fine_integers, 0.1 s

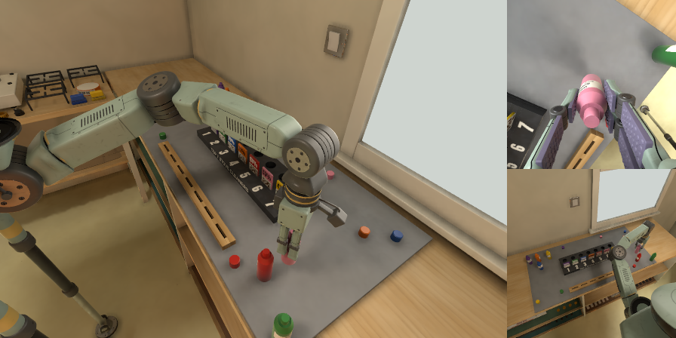R 688 -388 127, 0 0 -100, -88 -47 0, 33. Base. Camera 431 -614 606, 43 64 -64, 84 -54 2
68838,-38777,12674,26922,-16136,-54,3331,0,0,0

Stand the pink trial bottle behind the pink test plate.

70739,-36205,16575,26388,-17001,-44,2821,-1,5,0
